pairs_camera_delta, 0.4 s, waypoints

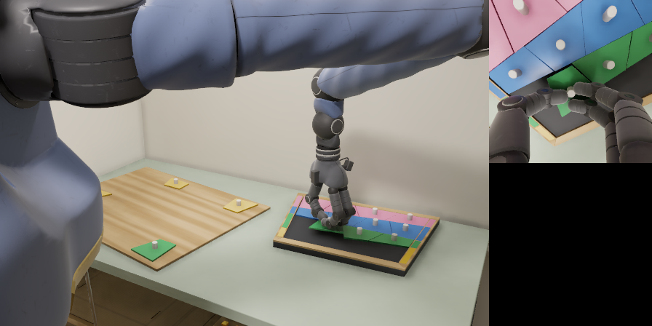R 215 156 1248, 5 95 31, 53 24 -81, 3, tips 0 -15 159, 15 14 161, -15 7 159. Base. Camera 600, 0 -94 -33

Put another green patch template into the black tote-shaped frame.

position x=-1 y=+3 z=+1 rotation rx=-0.1 ry=+0.8 rz=+0.6 grip=-3 thumb thumb_x=+0 thumb_y=+2 thumb_z=-1 index index_x=+0 index_y=-5 index_z=-3 middle middle_x=+0 middle_y=-1 middle_z=+0 | base forward=+0 left=+0 turn_left=+0.0
